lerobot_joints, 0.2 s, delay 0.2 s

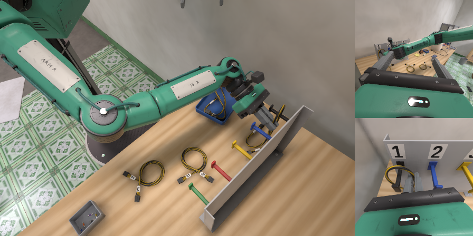R joints 60 31 -77 74 2 -78 -95, 809 -326 203, 69 -56 -45, -56 -82 16, 6. L joints 37 25 -34 103 -73 55 -54, 578 -8 400, 3 -100 -7, -100 -3 -3, 110. Torso joints 782. Camera 635 -676 778, -16 52 -84, 98 14 -11
{"right_j1.pos": 60.2, "right_j2.pos": 31.0, "right_j3.pos": -76.8, "right_j4.pos": 74.0, "right_j5.pos": 1.9, "right_j6.pos": -77.7, "right_j7.pos": -95.3, "right_grip.pos": 5, "left_j1.pos": 37.2, "left_j2.pos": 25.3, "left_j3.pos": -34.2, "left_j4.pos": 102.5, "left_j5.pos": -73.1, "left_j6.pos": 54.8, "left_j7.pos": -54.1, "left_grip.pos": 100, "t1.pos": 781.9}

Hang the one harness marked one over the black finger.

{"right_j1.pos": 57.0, "right_j2.pos": 27.9, "right_j3.pos": -76.8, "right_j4.pos": 67.9, "right_j5.pos": -3.9, "right_j6.pos": -75.0, "right_j7.pos": -86.2, "right_grip.pos": 0, "left_j1.pos": 37.2, "left_j2.pos": 25.3, "left_j3.pos": -34.2, "left_j4.pos": 102.5, "left_j5.pos": -73.1, "left_j6.pos": 54.8, "left_j7.pos": -54.1, "left_grip.pos": 100, "t1.pos": 781.9}
